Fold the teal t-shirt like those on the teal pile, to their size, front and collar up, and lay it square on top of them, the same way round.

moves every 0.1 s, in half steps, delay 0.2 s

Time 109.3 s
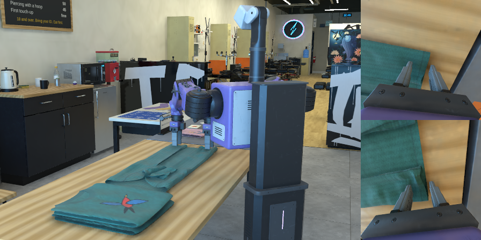C511 R539633761498600496539504592045e617550747 L496633780498600496539505592044e505548704

L500502500
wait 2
R500502498 L500502500
L500504500
R500504500 L500506500
R500504500 L500506500
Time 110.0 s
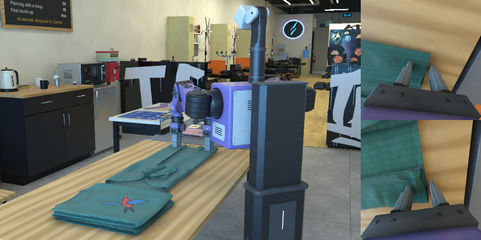C511 R539635761498600495539505592045e617551747 L496635780498600496539505592044e506550705

R500504500 L500508498
L500508498
R500504500 L500510498
hold
hold
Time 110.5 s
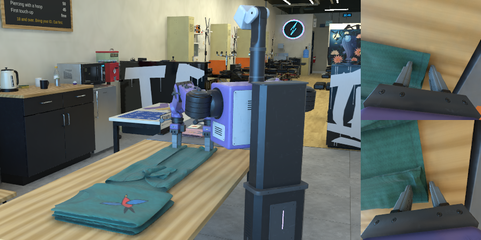C511 R539636761498600495539505592045e617552747 L496636780498600496539505592044e506551705

R500502500
R500504500
hold
R500504500
hold
hold
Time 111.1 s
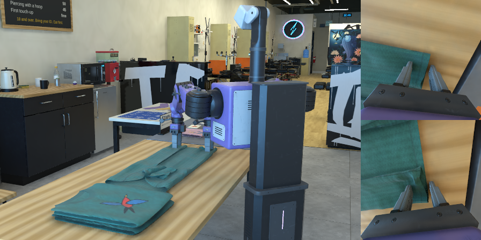C511 R539636761498600495539505592045e617552747 L496636780498600496539505592044e506552705

hold
L500508500
R500504500
R500506500
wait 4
R500506500500500500494 L500506500500500498494
hold
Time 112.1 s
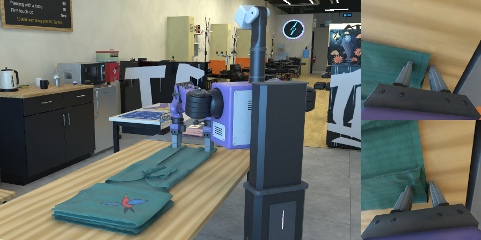C511 R539636761498600495539505592045e617552747 L496636780497600496539505592044e506552705

R500506502500500500494 L500506500500500498494
R500506502
R500506504500500500494 L500508502500500500494
hold
R500506502500500498494 L500510502500500500494
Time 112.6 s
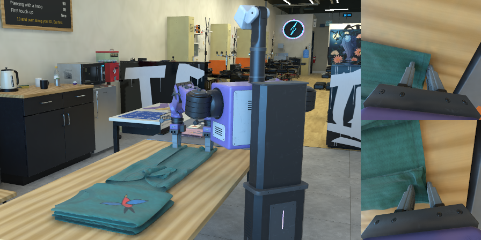C511 R539636761498600495539506592028e617552747 L496636780498600495539505592027e506552705

L500508502
R500508502500500498494 L500508502500500500494
hold
R500506502500500500494 L500510500500500500494
L500508500
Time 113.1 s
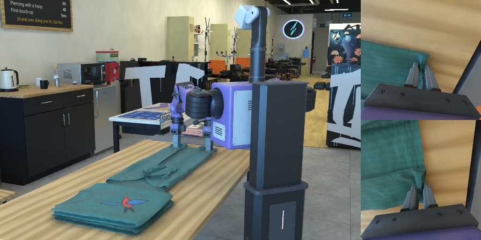C511 R539636761498600495539505592018e617552747 L496636780498600495539505592017e506552705

R500508500500500500496 L500508500498500498496
hold
R500506500500500500497 L500510500500500498497
L500508500500500500500
R500506502500500500497
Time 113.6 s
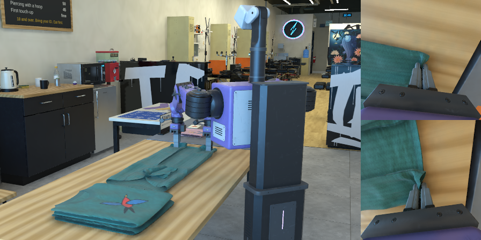C511 R539636761498600495539505592005e617552747 L496636780498600495539505592004e506552705

hold
R500508502
R500508502500500498504
hold
R500506502
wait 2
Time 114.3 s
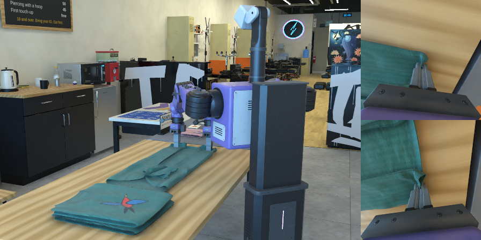C511 R539636761498600495539505592004e617552747 L496636780498600496539505592004e506552705

hold
R500508500
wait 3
Le492506499
Le480508497
Le472510494
Le468514494
Le468518494
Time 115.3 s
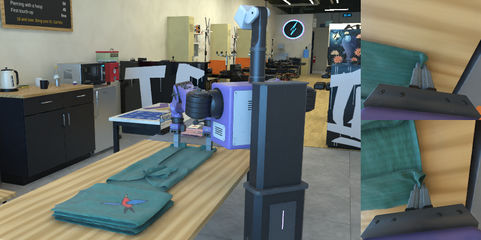C511 R539636761498600496539505592004e617552747 L496636780497600495539505592004e505552705

hold
Le472522494
Re500504500 Le474526492
Le474528492
R500502500 L498504498
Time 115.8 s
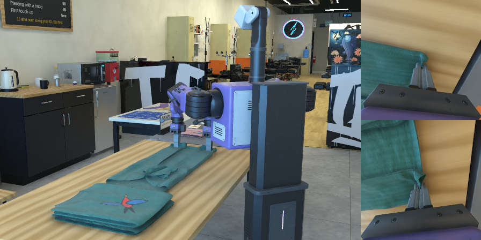C511 R539636761498600496539505592004e617552747 L496636780497600495539505592004e499554703

R498494498498498500500 L496496496
R496484496 L496488494500500498500
R495476492 L495478490
R495468486 L493470486
R493464484 L493464484502498498500e465462486
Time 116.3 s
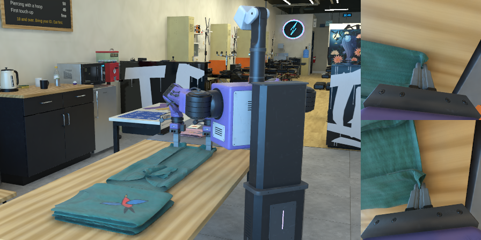C511 R539635761498600495538506592004e617552747 L496635779498600495539505592004e495555702

R493460480 L493460480e459460479
R491456477 L491456477504500498500
R490454473 L488452473504500498500
R486448469502500500500 L486448469504500496500
R486446463 L484446463506500496500
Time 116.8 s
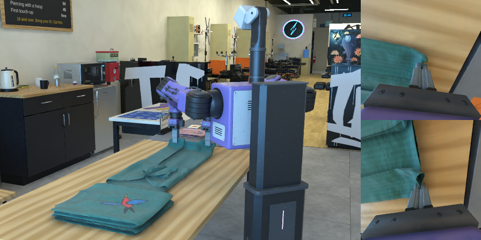C511 R537627757498600495538506592004e617548747 L494628776499600497538503592004e487547699

R485444459 L483444459508500497500
R483442457500500498500 L483442455508500497500
R479440453 L481440453510500495500
R479438449502500498500 L479438449510500495500
R478436444 L478436444512500495500
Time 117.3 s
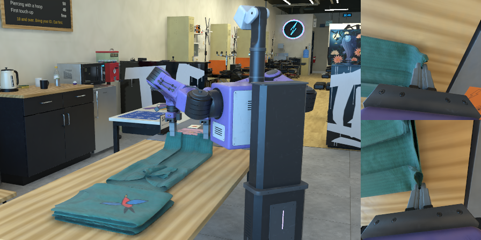C511 R534616750498600496538505592004e617541746 L491617768501600503538497592004e477536690

R476434438 L476434438512500495500
R476436436 L474434436514500493500
R474436432 L472436432514500493500e441476398
R472438432502500498500 L470436432516500493500
R471438430 L471438430516500493500
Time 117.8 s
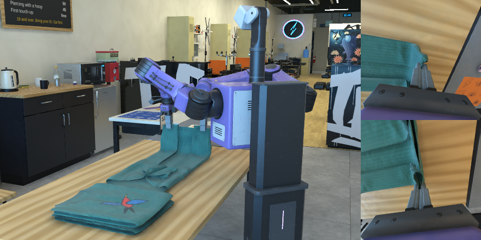C511 R529603738499600497538503592004e613534743 L486604757505599512538487592004e466525674

R471440426 L469440428517500491500
R471442426 L469442426519500491500
R471444424 L469444424519500491500
R469448424502500498500 L471448424519500491500
R469450424 L469452426519500491500e464568381
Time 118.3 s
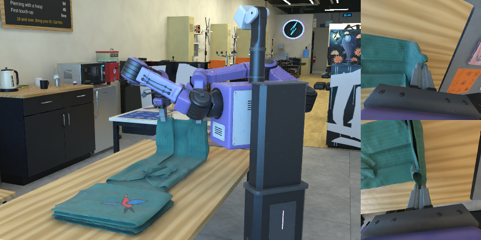C511 R523591724499600498538502592004e607528738 L480591743511596524537473589004e455524651

R471454426 L469456426519500491500
R471458428 L469460428518500493500
R473462430 L471462430518500493500
R472466432 L472466432518500493500
R474470434 L472472436518500493500
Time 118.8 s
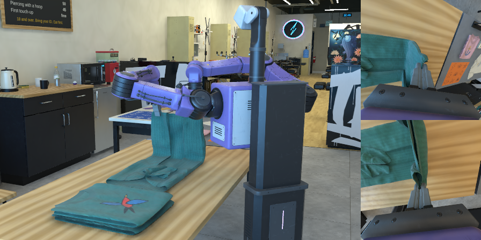C511 R517582709500600499538501592004e599522731 L474582728516591537535459584004e448536627

R476474438 L472476438516500493500
R476478442 L474480442514500493500e516600441
R479482447 L476482444514500493500
R481484451 L477486450512500495500
R483486455 L479488455512500495500
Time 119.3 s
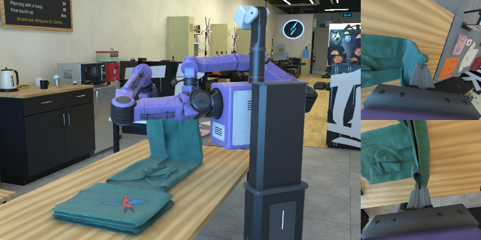C511 R512576696500600499538501592004e592520724 L469576715521585549533447578004e449558612

R488490467 L484492467
R493496482
hold
hold
L500500500
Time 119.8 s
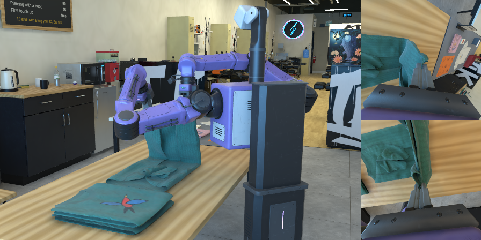C511 R509574689500600499538501592004e588519719 L465574708523581554531441575004e453570605

R502500500502500500500
hold
hold
hold
hold
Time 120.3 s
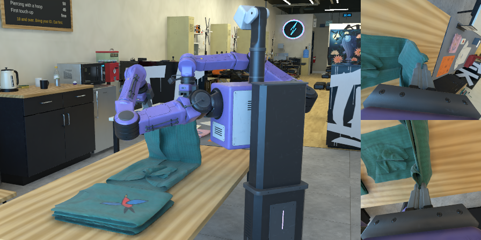C511 R509574689500600500538500592004e588519719 L465575708523581554531441575004e453571605

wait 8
L502500502
B500500502
R502500502500502500500 L502500504 B500500503
B500500504
R502500502 L504498504 B500500505
R504498504 L506498506 B500500506
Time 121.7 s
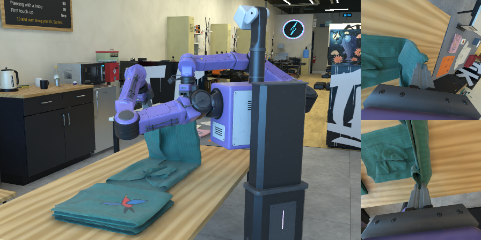C511 R509574689500600500538500593004e587519719 L465575708523581554531442575004e453570605

R504498504500502500500 L505498508502502500500 B500500507
R506498506 L507500511 B500500507
R507500509500504500500 L507500513500504500500 B500500508
R507500511 L509500515500504500500 B500500509
R507500511500504500500 L511500517500504500500 B500500510
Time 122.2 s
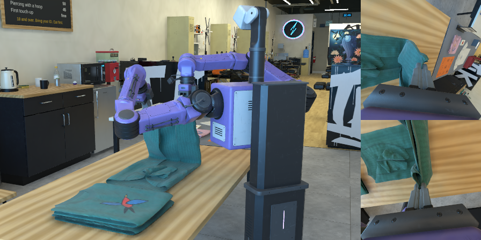C511 R508574688500600500537500593004e586519720 L464574707522581554530441575004e453569602

R509500511500504500500 L511500519502504500500 B500500510
R509500513500506500500 L511498521502504500500 B500500511
R511500513500506500500 L513498521500506500500 B500500512
R511500515500506500500 L515498523500506498500 B500500513
R511500515500506500500 L516500525500506500500 B500500514
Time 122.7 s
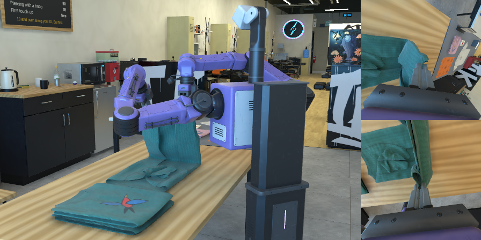C511 R508574688500600500537500593004e585519722 L464575706522581555530441575004e453566600

R511500517500506498500 L516500527502506500500 B500500515
R513500517500506498500 L516500527500506500500 B500500515
R515498519500508500500 L518498529500508500500 B500500516
R515498521500508500500 L518498531500508500500 B500500517
R515500521500508500500 L520500533502508500500 B500500518
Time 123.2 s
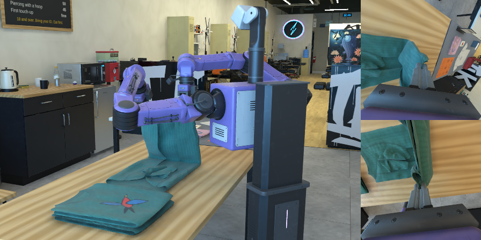C511 R507574687500600500536500593004e583518724 L463575705521581555529441576004e453560596

R515500523500508500500 L522500536502508500500 B500500518
R517500523500508500500 L522500538502508500500 B500500518
R516498525500510500500 L521498540500510500500 B500500519
R518498525500510500500 L523498542500510500500 B500500520
R518500525500510500500 L525500542500510500500 B500500521
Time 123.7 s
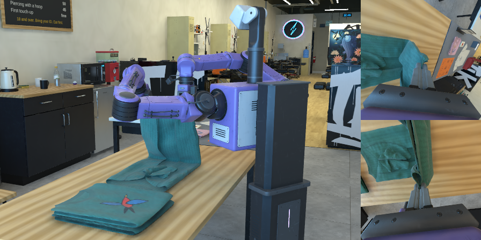C511 R507574687500600500535500594004e581518728 L463575704521581555528441576004e454551592

R518500527500510500500 L523500542502510500500 B500500521
R520500527500510498500 L525500542502510500500 B500500522
R520500529500512498500 L525498546502510498500 B500500522
R520500529500512498500 L527498548500510500500 B500500522
R520500529500512500500 L529498548500512500500 B500500523
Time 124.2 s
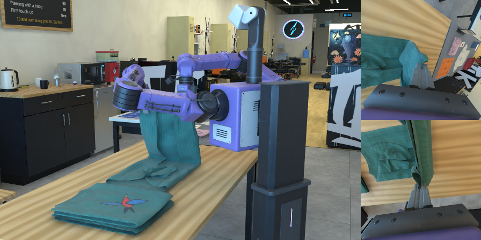C511 R507574686500600499534501594004e578518732 L462575703521581555528441576004e456541590

R522500532500512500500 L529500550500512500500 B500500524
R522500532500512500500 L529500548502512500500 B500500524
R522498532500512500500 L529498550502512500500 B500500524
R522498532500512500500 L529500552502512500500 B500500524
R522498532502512500500 L530498554500512500500 B500500525
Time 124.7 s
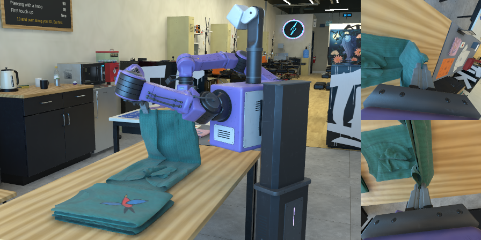C511 R507574686500600499534501594004e574518736 L462575703520581555528442576004e458533589

R524500534502514500500 L530500554500512500500 B500500525
R524500534500514498500 L530500554500512500500 B500500525
R524500534500514498500 L530500554502514500500 B500500525
R524500534500512498500 L532498554502514498500 B500500526
R524500534500512500500 L532500554502514500500 B500500526
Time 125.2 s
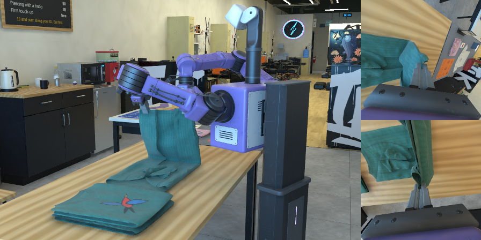C511 R507574686500600500534500594004e571518740 L462575702520581555527442577004e462527589

R524500536500514500500 L532498556502512500500 B500500526
R524498536500514500500 L532500556500512500500 B500500526
R524500536500514500500 L534498558500514500500 B500500526
R524500536500514500500 L532500558500514500500 B500500526
R524500536500514500500 L532500558502514500500 B500500526
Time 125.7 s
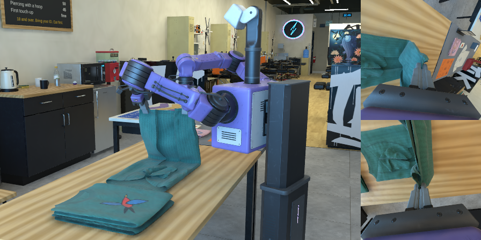C511 R507574686500600500534500594004e567518744 L462574702520581555527441576004e465524589

R524500536500514500500 L532500556502514500500 B500500527
R524498536500514498500 L532498556502514500500 B500500526
R526500536500514498500 L532498556500514500500 B500500526
R526498536500514500500 L534500558500514500500 B500500526
R526500536502514500500 L534500558500514500500 B500500526
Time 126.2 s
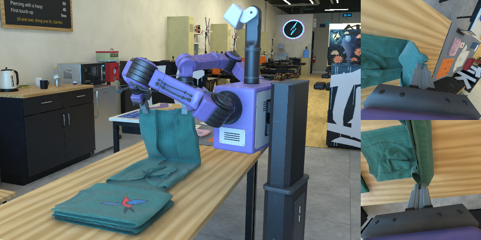C511 R507574686500600499534501594004e563519748 L462574702520581555527441576004e469522590

R524500536502514500500 L532500558502512500500 B500500525
R524500536500514498500 L532500556502512500500 B500500525
R524500536500514500500 L532500556502512498500 B500500525
R524500536500514500500 L532500554502514500500 B500500525
R524500536500512500500 L532500556500514500500 B500500524
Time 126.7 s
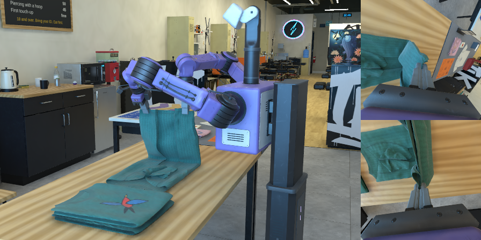C511 R507574686500600500534500594004e559519752 L462575703520581555528442576004e473522592

R524500534500512500500 L532498554500514500500 B500500524
R524498534500512498500 L530498554500512500500 B500500524
R522498534500514500500 L531498552502512500500 B500500524
R522500532500512498500 L529500552502512500500 B500500523
R522500532502512500500 L529500552502512500500 B500500522
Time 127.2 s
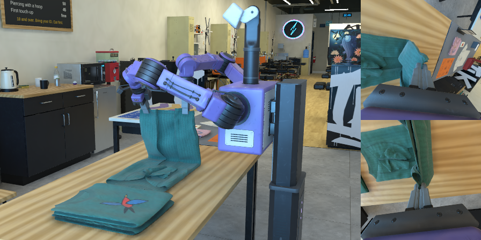C511 R507574686500600499534501594004e555521755 L463575703521581555528442576004e477523593

R524500532502512500500 L531500552500512500500 B500500522
R522500532500512500500 L531500550500512500500 B500500521
R522500530500512500500 L529500548500512500500 B500500521
R520500529500512498500 L529500548502512500500 B500500520
R520500529500512498500 L527498546502510500500 B500500520
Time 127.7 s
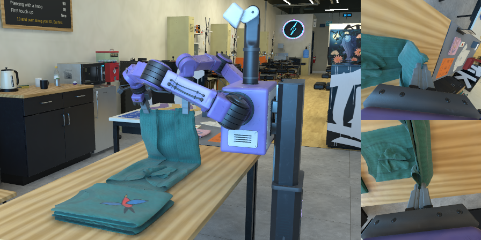C511 R507574687500600500535500594004e552522758 L463575704521581555528441576004e481525595

R518500527500512498500 L525498544502510500500 B500500519
R520500527500510500500 L525500544500510500500 B500500519
R518498525500510500500 L525500544500510500500 B500500518
R518498525500510500500 L525500542500510500500 B500500517
R518498525500510500500 L523500540500510500500 B500500516
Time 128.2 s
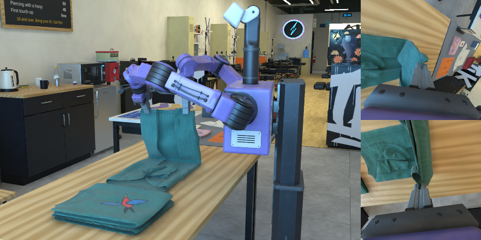C511 R508574687500600500536500593004e549524760 L463574705521581555529441576004e485527597

R517500523500510500500 L522498538500510500500 B500500516
R517500523502510500500 L522500538500508500500 B500500515
R515500521502508500500 L522500536502508500500 B500500515
R515500521500508500500 L520500533502508500500 B500500514
R515500519500508500500 L518500531502508500500 B500500513
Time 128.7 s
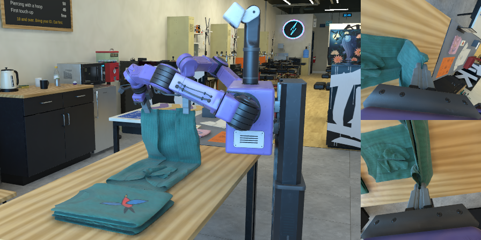C511 R508574688500600499537500593004e548526762 L464574706522581554529442576004e488528600

R515500519500508500500 L518498531500508500500 B500500512
R513500519500508500500 L518498529500506500500 B500500511
R513500517 L518498527500506500500 B500500510
R513500517500506498500 L516500525500506500500 B500500509
R511498515500506500500 L515500523500506500500 B500500509
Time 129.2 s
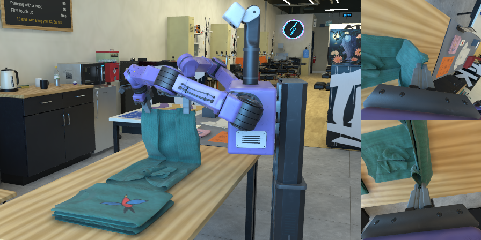C511 R508574689500600500537500593004e546527763 L464574707522581554530441575004e492530603

R509498513500506500500 L513500521500506500500 B500500508
R509498511 L513500521 B500500507
R509500511500504500500 L511500519502504500500 B500500506
R507500509500504500500 L511500517502504500500 B500500505
R507500509 L507500514 B500500504
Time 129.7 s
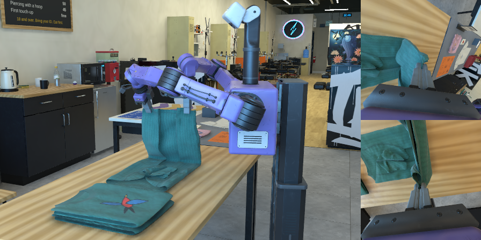C511 R509574689500600499538501592004e546529764 L465575708523581554531442575004e494532605

R506500506500504498500 L507498513500504500500 B500500503
R504500506 L507500511 B500500503
R504500506 L505498508
R504500504500502500500 L504500506
L504500504
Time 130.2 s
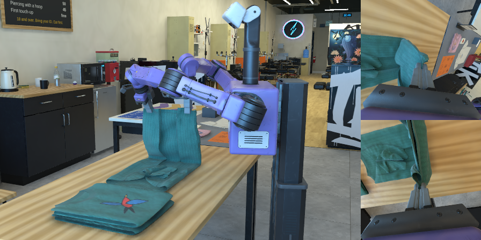C511 R509574690500600499539500592004e546530765 L466575709523581554532441575004e496533607

R504498502 L504500504500502500500
R502498502
hold
hold
hold
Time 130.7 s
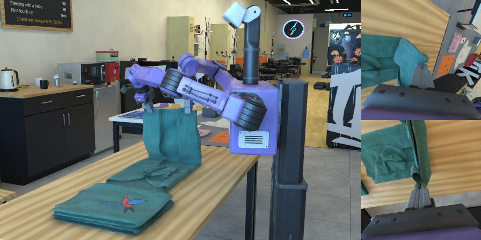C511 R510574691500600499540501592004e547531765 L467575710524581553532442574004e496533608

hold
R495504486502498500500 L495502484502498500500
R490510473504498498500 L488504467502496500500
R483514457506498498500 L481508451504496498500
R477516446506500498500 L478512440504498498500
R476518440506500498500 L476518436504500498500
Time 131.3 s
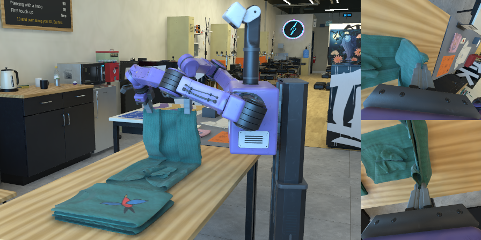C511 R509575689501600501539499592004e545530764 L466575708523581554532441574004e495532606

R476520436506500498500 L474522436
R474524434506500496500 L474526434504500498500
R473528430508500497500 L473528430
R471534426508500497500 L471534426504500498500
R471538422508500497500 L471538424504500498500
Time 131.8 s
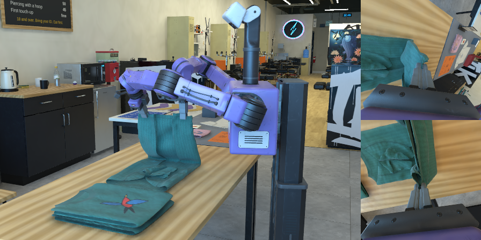C511 R504579677503600506539494592004e532524754 L461579695523579556531439573004e491532593

R471542422506500498500 L471542422
R471546424506500498500 L471544422504500498500
R471550424506500498500 L471550424
R471554424508500497500 L471554424504500498500
R471556424508500497500 L471556424
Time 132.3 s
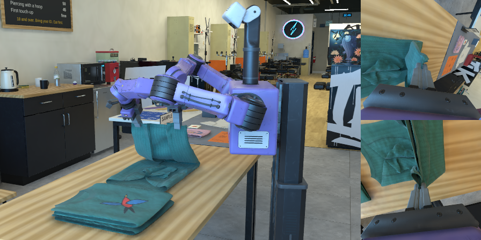C511 R498587662505599511539488591004e517522738 L455587680524577559530437571004e489536580

R471558426508500497500 L471558426502500498500
R473560428506500498500 L473558428502500498500
R474562432506500498500 L474560432502500498500
R474562436506500498500 L476562434504500498500
R476562438506500498500 L476562438
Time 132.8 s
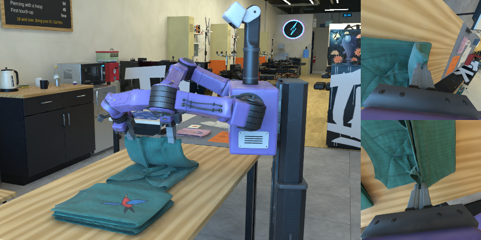C511 R492598647508598517538481590004e506526719 L449598665525576560529435570004e488542569

R478560442506500498500 L478562440
R480558445 L479560447
R481556451504500498500 L481556451502500500500
R483554455 L483554455
R483552459504500498500 L483550459502500498500
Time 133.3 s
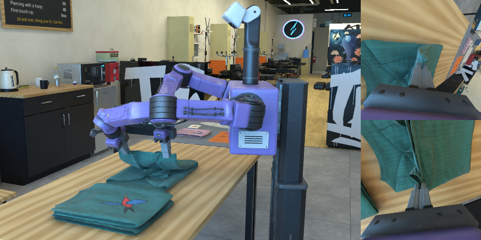C511 R487611635509597521538477590004e501533703 L444611653526575561529434569004e488549562

R484550463 L486548463
R488544467 L486544467
R490540471502500500500 L490542471502500500500
R492536475 L490536475
R491532479502500500500 L491534477
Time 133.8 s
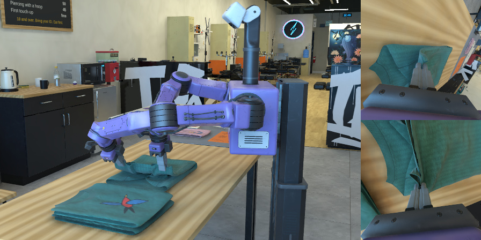C511 R484621627510597524538474589004e500541691 L441621645526574562528433568004e488555560

R493528482502500500500 L493528482
R495524486 L495524486
R497516490 L497516492
hold
hold
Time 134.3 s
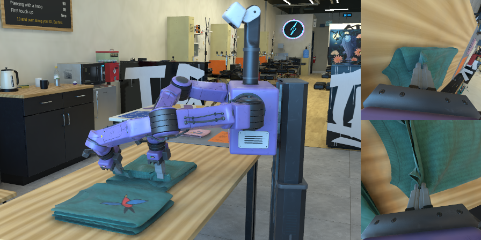C511 R483627623510596525538473589004e500545685 L439627641526573563528432568004e489559559

hold
R500500500
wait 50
R498502496 L498500494
R497504490 L497502490
R493506486 L493504484502500498500
R493506482498498500500 L493504482
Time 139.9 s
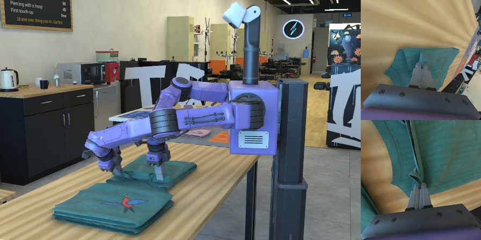C511 R482628622510596525538473589004e500546684 L439628640526573563529432568004e489560559

R491508479 L491504479
R491508479496500502500 L491504479
R491508481496500502500 L491504481
R493506484 L493504484
R495504488 L497504488
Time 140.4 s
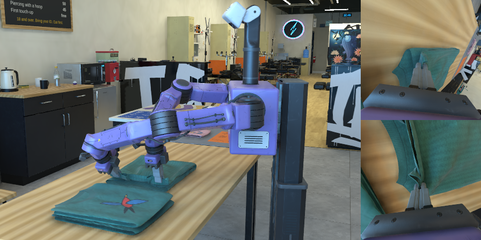C511 R481629618510597524537474589004e501548681 L437629637527573563528431567004e489561558

hold
hold
hold
hold
R500498500500500500516 L500498500500500500515
R502498500
